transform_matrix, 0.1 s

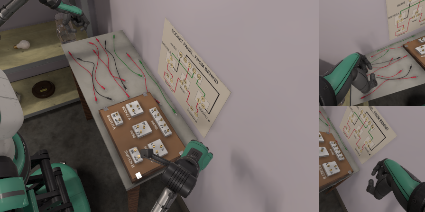R 606 -313 234, 20 1 -98, 85 49 18, 5, tips 18 32 106, 18 62 108, 6 43 74, -10 40 66, -22 40 59. L 481 392 248, -2 -26 -96, -100 -9 4, 5, tips 17 -32 106, 18 -62 108, 6 -43 75, -10 -40 66, -21 -39 60. Base. Camera 332 -466 900, 35 46 -82, 87 -48 10
right matrix: -0.481 0.854 0.198 0.606 0.873 0.488 0.013 -0.313 -0.085 0.179 -0.980 0.234; gripper: 0.005; thumb: 0.018 0.032 0.106; index: 0.018 0.062 0.108; middle: 0.006 0.043 0.074; ring: -0.010 0.040 0.066; little: -0.022 0.040 0.059
left matrix: 0.097 -0.995 -0.016 0.481 -0.961 -0.089 -0.262 0.392 0.259 0.041 -0.965 0.248; gripper: 0.005; thumb: 0.017 -0.032 0.106; index: 0.018 -0.062 0.108; middle: 0.006 -0.043 0.075; ring: -0.010 -0.040 0.066; little: -0.021 -0.039 0.060
base: 0.000 0.000 0.000

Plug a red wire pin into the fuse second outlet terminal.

right matrix: -0.481 0.854 0.198 0.607 0.873 0.488 0.014 -0.313 -0.085 0.180 -0.980 0.235; thumb: 0.017 0.033 0.106; middle: 0.006 0.044 0.074; ring: -0.010 0.041 0.066; little: -0.021 0.040 0.059
left matrix: 0.106 -0.994 -0.039 0.510 -0.940 -0.088 -0.330 0.357 0.324 0.072 -0.943 0.227; gripper: 0.006; index: 0.018 -0.062 0.107; middle: 0.006 -0.044 0.074; little: -0.021 -0.039 0.059
